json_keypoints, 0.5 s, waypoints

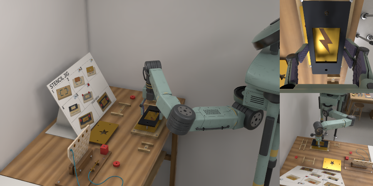R 661 62 65, -1 0 -100, -98 -20 1, 84. Base. Camera -104 1495 1048, 44 -76 -47, -86 -51 1
{"arm": {"points": [662.1, 61.6, 185.4, 712.1, 72.0, 65.1, 610.5, 51.4, 65.7]}, "base": [0.0, 0.0, 0.000]}

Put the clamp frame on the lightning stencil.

{"arm": {"points": [662.0, 61.1, 175.5, 709.3, 70.6, 55.6, 615.3, 51.6, 55.4]}, "base": [-0.2, 0.0, 0.000]}
